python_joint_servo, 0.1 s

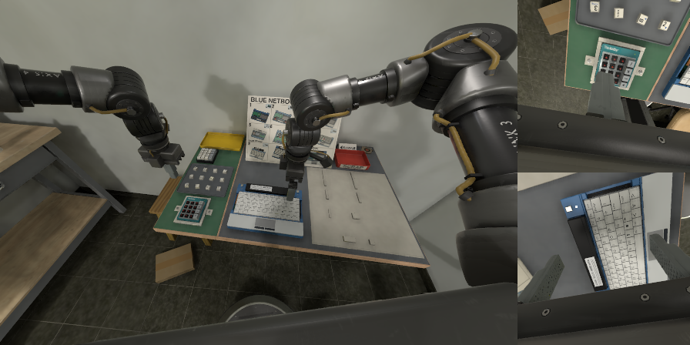R joints 109 21 -113 112 -69 10 104, 483 -158 146, 1 0 -100, -97 26 -1, 110. L joints 115 26 -124 98 -65 19 -35, 549 237 166, 0 0 -100, -25 -97 0, 0. Torso joints 763. Base. Camera 128 -9 608, 67 -7 -74, -11 -99 0
right.servo_j([1.906, 0.375, -1.973, 1.952, -1.202, 0.181, 1.807])
right.gripper.move(0.110)
left.servo_j([2.009, 0.456, -2.168, 1.718, -1.127, 0.331, -0.603])
left.gripper.move(0.000)
torso.move(0.763)
base.move(0.000, 0.000, 0.000)

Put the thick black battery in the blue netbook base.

right.servo_j([1.935, 0.418, -1.964, 2.025, -1.216, 0.198, 1.834])
left.servo_j([2.010, 0.456, -2.168, 1.717, -1.127, 0.332, -0.604])
left.gripper.move(0.001)
